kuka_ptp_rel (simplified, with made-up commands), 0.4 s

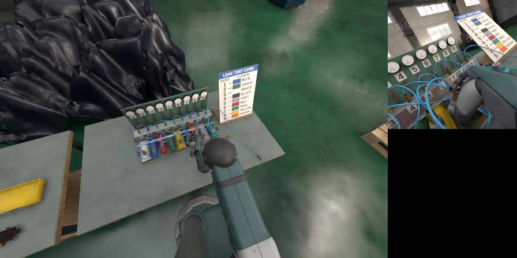R joints -87 70 108 -75 74, 53 615 876, -54 77 -33, 80 60 9, 1, tips 19 36 105, 19 59 107, 7 46 62. Torso joints 708. Base. Head 70 60. Camera -38 235 1643, 17 47 -87, 94 -34 0

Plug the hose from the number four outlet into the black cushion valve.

PTP_REL {A1 0.03, A2 2.36, A3 -1.92, A4 -1.71, A5 -1.65}
GRIP(0.0)
